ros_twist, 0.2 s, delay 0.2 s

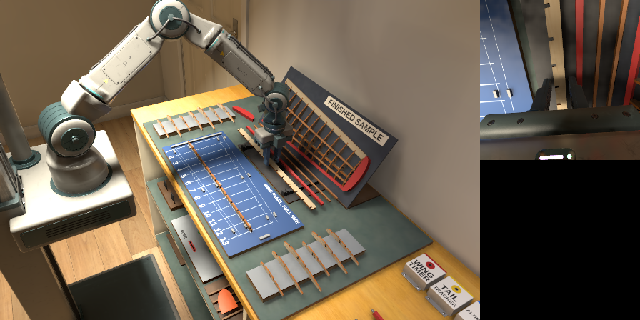R 611 -124 45, 0 0 -100, 100 1 0, 27. Base. Camera 66 -926 801, 37 69 -62, 89 -46 2

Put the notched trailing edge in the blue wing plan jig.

twist: {linear: {x: 0.000, y: 0.000, z: 0.000}, angular: {x: 0.00, y: 0.00, z: 0.00}}
gripper: {position: 0.000}
cmd_vel: {linear: {x: 0.000, y: 0.000}, angular: {z: 0.00}}
